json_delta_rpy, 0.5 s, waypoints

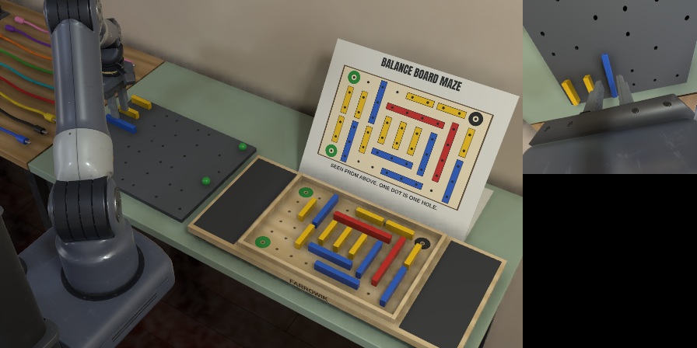R 476 346 71, -1 -1 -100, -100 -5 1, 26. Base. Camera -458 -754 1130, 60 42 -68, 56 -83 -2

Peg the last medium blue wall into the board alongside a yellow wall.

{"arm": {"position": {"x": 0.0, "y": 6.7, "z": -11.6}, "rotation": {"roll": -0.1, "pitch": -0.5, "yaw": -3.7}}, "base": {"forward": -0.2, "left": -0.1, "turn_left": 0.0}}
